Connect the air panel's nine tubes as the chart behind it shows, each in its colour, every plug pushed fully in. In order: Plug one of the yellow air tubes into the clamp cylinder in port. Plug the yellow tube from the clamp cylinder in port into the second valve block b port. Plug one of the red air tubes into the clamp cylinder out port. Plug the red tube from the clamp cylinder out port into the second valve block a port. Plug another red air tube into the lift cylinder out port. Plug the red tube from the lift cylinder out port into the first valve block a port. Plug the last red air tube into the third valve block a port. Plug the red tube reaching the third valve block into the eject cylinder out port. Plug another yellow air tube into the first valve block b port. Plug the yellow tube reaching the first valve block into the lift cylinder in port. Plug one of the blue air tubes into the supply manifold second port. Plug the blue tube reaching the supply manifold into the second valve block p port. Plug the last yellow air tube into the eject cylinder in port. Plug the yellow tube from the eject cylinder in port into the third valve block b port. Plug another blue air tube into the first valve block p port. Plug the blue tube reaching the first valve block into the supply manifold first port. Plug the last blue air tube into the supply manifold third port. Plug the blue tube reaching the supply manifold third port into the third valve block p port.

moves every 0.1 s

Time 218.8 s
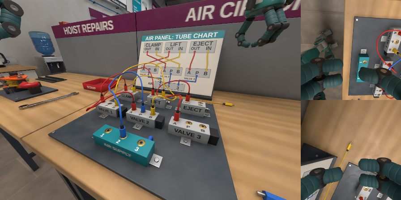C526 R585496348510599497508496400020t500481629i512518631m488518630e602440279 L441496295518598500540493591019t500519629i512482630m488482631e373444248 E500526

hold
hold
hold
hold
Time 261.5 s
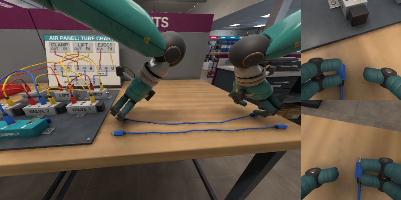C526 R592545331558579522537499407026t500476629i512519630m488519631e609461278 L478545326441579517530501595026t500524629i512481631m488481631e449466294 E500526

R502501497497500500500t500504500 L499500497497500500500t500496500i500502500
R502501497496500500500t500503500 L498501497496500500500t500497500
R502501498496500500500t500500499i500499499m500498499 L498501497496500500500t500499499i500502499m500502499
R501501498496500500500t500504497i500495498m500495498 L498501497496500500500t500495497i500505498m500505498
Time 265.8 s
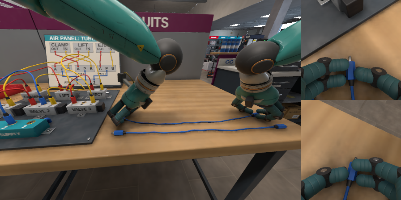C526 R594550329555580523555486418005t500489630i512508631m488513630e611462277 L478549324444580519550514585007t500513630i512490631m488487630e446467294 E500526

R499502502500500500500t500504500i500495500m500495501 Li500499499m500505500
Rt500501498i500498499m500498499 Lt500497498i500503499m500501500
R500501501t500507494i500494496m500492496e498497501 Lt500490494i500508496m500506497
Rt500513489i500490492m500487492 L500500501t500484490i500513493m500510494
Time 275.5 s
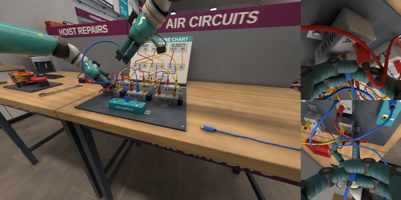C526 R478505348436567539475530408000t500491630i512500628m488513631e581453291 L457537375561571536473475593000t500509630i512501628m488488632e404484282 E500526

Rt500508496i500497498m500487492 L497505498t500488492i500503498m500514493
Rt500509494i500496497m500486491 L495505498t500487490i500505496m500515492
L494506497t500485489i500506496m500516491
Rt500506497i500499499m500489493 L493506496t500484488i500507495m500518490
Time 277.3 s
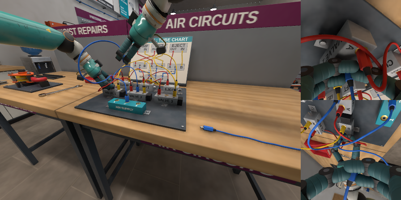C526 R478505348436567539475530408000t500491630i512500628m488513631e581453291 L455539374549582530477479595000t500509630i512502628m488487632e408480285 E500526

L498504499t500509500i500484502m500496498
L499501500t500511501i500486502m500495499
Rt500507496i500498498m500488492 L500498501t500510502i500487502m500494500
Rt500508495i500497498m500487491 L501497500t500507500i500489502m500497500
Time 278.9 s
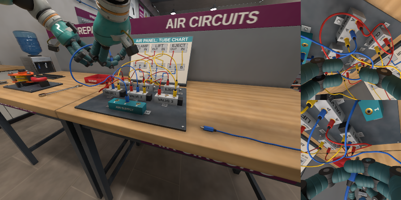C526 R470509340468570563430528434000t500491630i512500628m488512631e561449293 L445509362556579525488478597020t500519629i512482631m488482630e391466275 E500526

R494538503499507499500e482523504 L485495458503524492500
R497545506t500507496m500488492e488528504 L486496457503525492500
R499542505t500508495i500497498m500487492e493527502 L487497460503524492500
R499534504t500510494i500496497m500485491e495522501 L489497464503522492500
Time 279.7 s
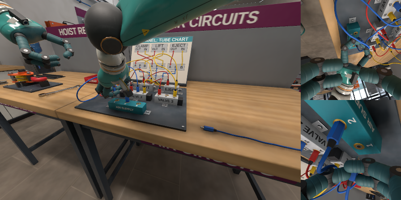C526 R468533342473571565427528438000t500491630i512500628m488513631e554465294 L437506336574567496532469590020t500519629i512482631m488482630e380470264 E500526

Rt500510493i500497498m500489495
Rt500512492i500495497m500487494
Rt500513491
Rm500486493
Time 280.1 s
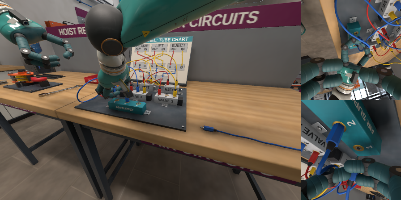C526 R468533342473571564427528438000t500492630i512500628m488513631e554465294 L437506336574567496533470590020t500519629i512482631m488482630e380470264 E500526

Rt500509493i500497498m500488495
Rt500508494m500489495
Rt500510493i500496498m500488495
Rt500509494i500498498m500489495
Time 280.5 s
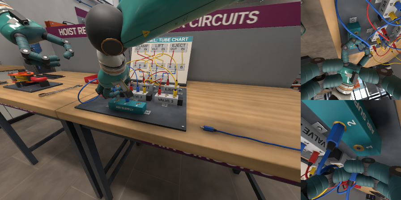C526 R468533342473571564427528438000t500492630i512499629m488513632e554465294 L437506336574567496532470590020t500519629i512482631m488482630e380470264 E500526

R500502500
R501506500501500501500
R502509500i500497498
R502508500
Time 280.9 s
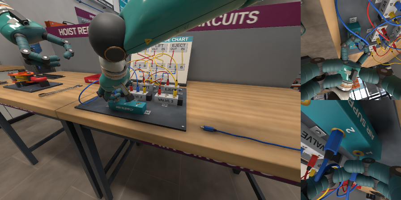C526 R469536342472571565426528438000t500492630i512500629m488513632e554467294 L437506336574567496532470590020t500519629i512482631m488482630e380470264 E500526

R501506500
R501506499
R501506499
R502505497t500510492i500496497m500488494
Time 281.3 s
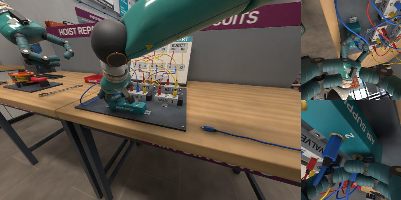C526 R469537342472570565426528438000t500492630i512500629m488513632e555468294 L437506336574567496532470590020t500519629i512482631m488482630e380470264 E500526

R502505495t500512491i500495496m500486493
R503505494t500514490i500493496m500485492
R503505494t500515488i500492494m500484491
R503507494497500499500t500517487i500491494m500482490
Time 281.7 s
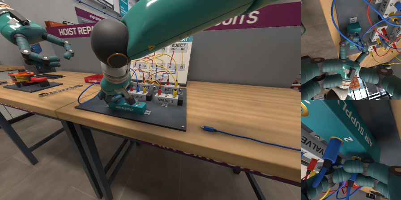C526 R470537340472570565426528438000t500492630i512499629m488513632e555468294 L437506336574567496532470590020t500519629i512482631m488482630e380470264 E500526

R502508494495500498500t500517486i500491493
R502509495492500497500e495495500
R501511496490500496500
R501512496489500495500
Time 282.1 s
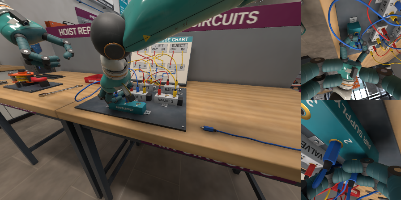C526 R470538340474576559427525436000t500492630i512498628m488513632e554466294 L437506336574567496532470590020t500519629i512482631m488482630e380470264 E500526

R501513496490500495500
R501510496493500497500
hold
hold
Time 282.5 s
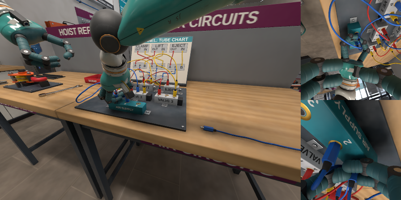C526 R470539340477582553428522434000t500492630i512498628m488514632e552466294 L437506336574567496532470590020t500519629i512482631m488482630e380470264 E500526

R501507496
R501505497t500513490i500497496m500485492
R501503498t500502496i500508500m500494496
R500501499t500492500i500515502m500503499
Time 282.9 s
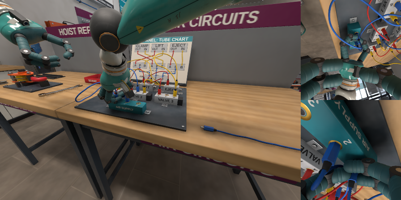C526 R470539340477583552428522434000t500491629i512501628m488514631e552465294 L437506336574567496532470590020t500519629i512482631m488482630e380470264 E500526

R500499500t500489501i500514502m500505499
R500497501t500489502i500514502 L500498500
R500496501t500492500 L501493500
R501494499501500501500t500495500m500501500 L504486498500500503500
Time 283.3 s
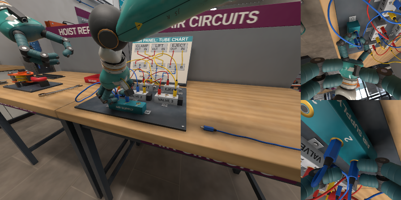C526 R470538340478583552428522434021t500479630i512517630m488518631e552465294 L437503336574567496532470590020t500519629i512482631m488482630e380469264 E500526

R502488496t500499500 L514482493500499509500
R503481493501500501500t500502500 L526483489500498516500
R504473490t500503500 L535489485500498522500
R505467487e510475499 L541495482499498526500
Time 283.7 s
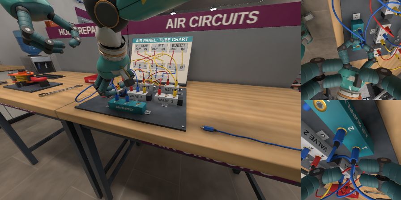C526 R471528337476581553428522434021t500480630i512518630m488518631e555460294 L449498330553585498537479590020t500519629i512482631m488482630e381461265 E500526

R506461486e511470497 L544497480499497528500
R508458487e513470496 L545497481500497528500
R516462489498497498500 L545497481500497528500
R527472491497493496500 L544499481499497527500
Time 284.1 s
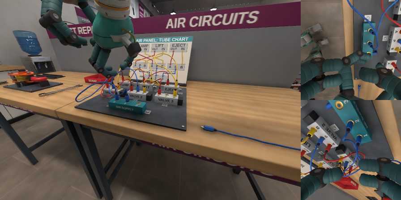C526 R477511331476583551431523432020t500481630i512518630m488518631e562447292 L467496322513599500539495592020t500519629i512482631m488482630e396450277 E500526

R538482494496490495500 L537498484500497523500
R547491496495487493500 L529500488500498518500e544483518
R551494497495486492500 L517500493499499511500
R551494497495486492500 L506500497
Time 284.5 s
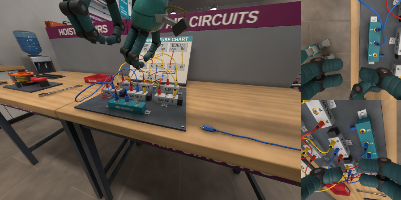C526 R498506329476588542447524418020t500481630i512518630m488518631e581442288 L477496318490600500536504593020t500519629i512482631m488482630e414443286 E500526

R551495497494486491500e541494484 L501501499500500501500
R551495497494486491500e537494482
R551495498495486492500e535496481
R551495497495485492500
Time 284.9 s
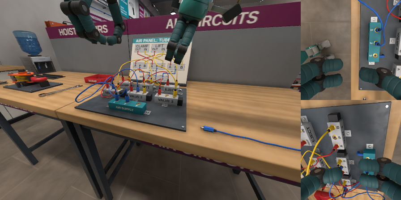C526 R521504328479593530469523408020t500481630i512518630m488518631e598440280 L477496317490599500537504593020t500519629i512482631m488482630e415443286 E500526

R551496497494485492500
R551495497495486492500
R551495497495486492500
R551494497495486491500
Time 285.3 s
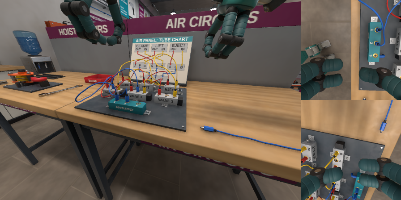C526 R543502326485597519493518402020t500481630i512518630m488518631e611440272 L477496317490599500537504593020t500519629i512482631m488482630e415443286 E500526

R551495497495486491500
R551495497495486492500
R551495497495485492500e514497484
R551495497495485492500e512497485
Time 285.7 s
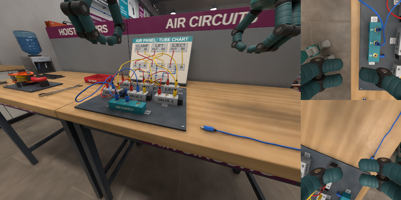C526 R566499325494599510516511402020t500481630i512518630m488518631e619440264 L477496317490599500537504593020t500519629i512482631m488482630e415443286 E500526

R551495497495486491500e511499486
R550494496495486492500e510500487
R550495496495486492500e508499489
R547496497495487492500
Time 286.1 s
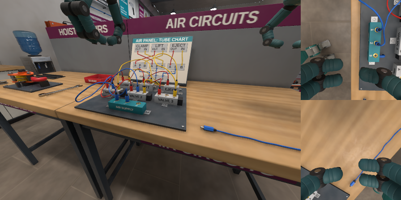C526 R588497323504600503537501407020t500481630i512518630m488518631e624440258 L477496317490599500537504593020t500519629i512482631m488482630e415443286 E500526

R537496498496490493500
R525497498498493495500
R513499499499496498500
hold
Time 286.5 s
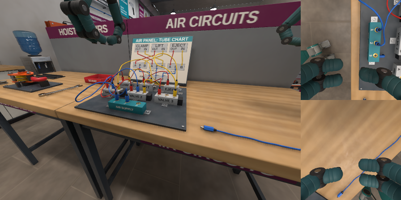C526 R598496323509600500546496411020t500481630i512518630m488518631e625440255 L477496317490599500537504593020t500519629i512482631m488482630e415443286 E500526

hold
hold
B500499496
B499495485
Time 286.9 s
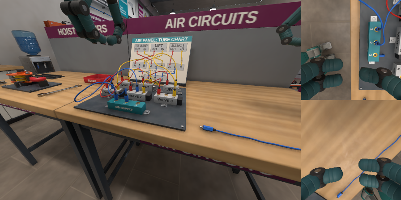C526 R598496323510600500546496411020t500481630i512518630m488518631e625440256 L477496317490599500537504593020t500519629i512482631m488482630e414443285 E500526

B498489469
B498483453
B497479442
B496477435
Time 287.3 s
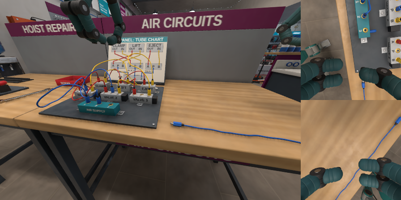C526 R598496323510600500545496411020t500481630i512518630m488518631e623440258 L477496317490599500537504593020t500519629i512482631m488482630e411443284 E500526

B496477433
B496478434
B497480440
B497483451
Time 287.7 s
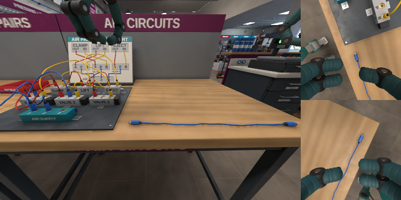C526 R598496323509600500545496411020t500481630i512518630m488518631e623440258 L477496317490599500537504593020t500519629i512482631m488482630e412443284 E500526

B498488465
B499494481
hold
hold
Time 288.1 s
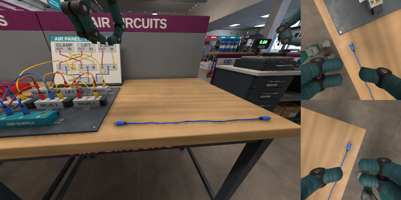C526 R598496323509600500546496411020t500481630i512518630m488518631e625440255 L477496317490599500537504593020t500519629i512482631m488482630e415443286 E500526

hold
hold
hold
hold
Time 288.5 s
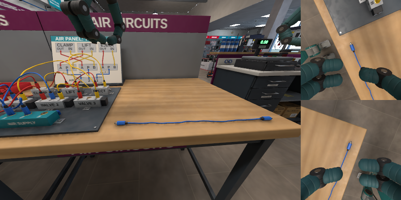C526 R598496323510600500545496411020t500481630i512518630m488518631e625440255 L477496317490599500537504593020t500519629i512482631m488482630e415443286 E500526

hold
R499509500501500497500 L500509500500500503500
R499521500502500492500 L502521500501500508500
R498535500503501487500 L503534499502499513500
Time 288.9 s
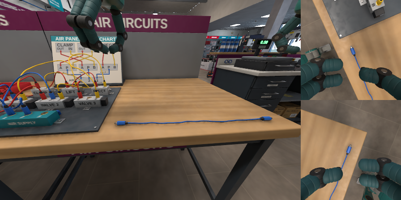C526 R598502323518598502545494411020t500481630i512518630m488518631e625441256 L477502317482598501536506593020t500519629i512482631m488482630e417444287 E500526

R498544500504501484500 L503544499502499517500
R497550499504501482500 L503550499503499519500
R497551499505501481500 L504552499503499519500e541516511
R497551500505501481500 L504551499503499518500e544514508
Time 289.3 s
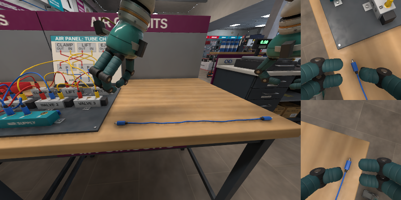C526 R597524323544590508541488410020t500481630i512518630m488518631e621447264 L478524317455589504532512594020t500519629i512482631m488482630e432452293 E500526

R498549500505501483500 L504548500503499517500e542520506
R498544499504500487500 L502544500502499512500e532526504
R499538499502500492500 L501538499501500507500
R499525500501500496500 L501525499501500503500
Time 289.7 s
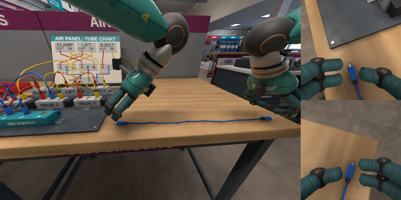C526 R597542322558581511538486409020t500481630i512518630m488518631e614457274 L478541317441581506529515595020t500519629i512482631m488482630e447461294 E500526

R500517499 L500516499
R500508500 L500508500
L500503500500500500500
hold
hold
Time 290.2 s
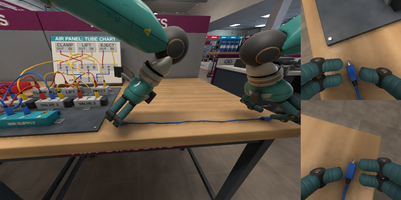C526 R597545322558580512538486409020t500481630i512518630m488518631e613460275 L478544317441580506529514595020t500519629i512482631m488482630e448465294 E500526

R500503500e498498501 L501503500
R501507500 L501507501
R501508501 L501509501
R500509500 L501509500
